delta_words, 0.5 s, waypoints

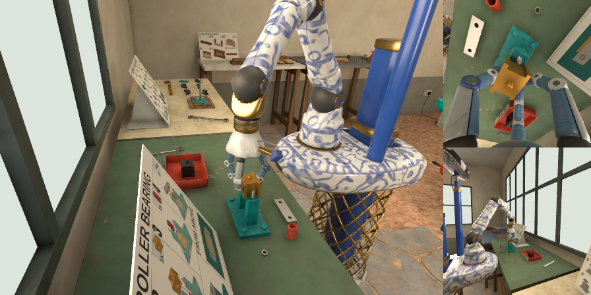R 64 395 568, 1 100 -2, -98 0 -22, 31, tips 0 -38 151, 12 11 142, -12 11 142. Base. Camera 508, 1 46 89, 100 -2 0

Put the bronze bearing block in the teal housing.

R left 1 down 19 away 1 tipaway 0 close 15t500515497i499491497m502491497 B500500500
